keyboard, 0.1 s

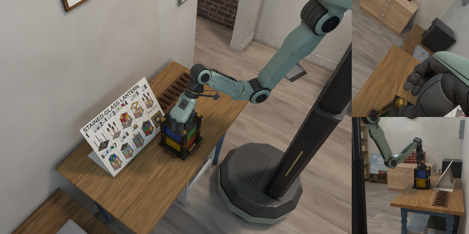R 41 1044 744, 1 100 0, -65 1 -76, 30, tips 19 31 148, 31 81 150, 8 81 149, -13 49 80. Base. Camera 1285, 0 79 61, 100 -1 0

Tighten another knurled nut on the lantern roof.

> d1 f5 s1
